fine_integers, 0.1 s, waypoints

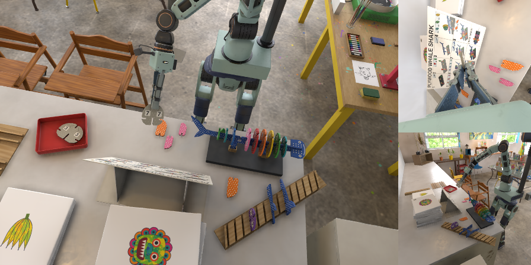R 492 -281 286, 63 -3 -77, -70 -45 -55, 5. Base. Camera 1120 -94 1100, -55 -1 -83, -15 98 9
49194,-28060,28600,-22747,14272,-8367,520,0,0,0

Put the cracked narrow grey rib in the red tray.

50322,-38669,25165,-18229,17469,-10425,0,-5,-28,-1
